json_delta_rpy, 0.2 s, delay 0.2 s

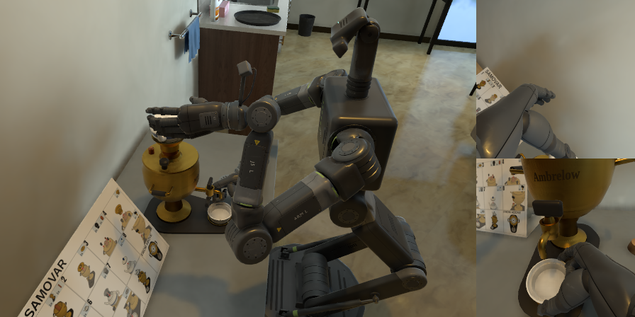R 392 87 38, 1 66 -75, 100 0 1, 56, tips 15 -3 125, 15 92 126, 6 45 63, -10 43 56, -22 42 51. L 491 243 515, 73 -64 -24, -66 -75 -1, 96, tips 15 12 123, 21 -106 124, 4 -106 125, -13 -107 122, -28 -104 102. Base. Camera 274 960 921, 6 -80 -60, -99 -12 6

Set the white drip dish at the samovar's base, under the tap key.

{"right": {"position": {"x": 0.0, "y": 0.6, "z": -0.3}, "grip": 0.42}}
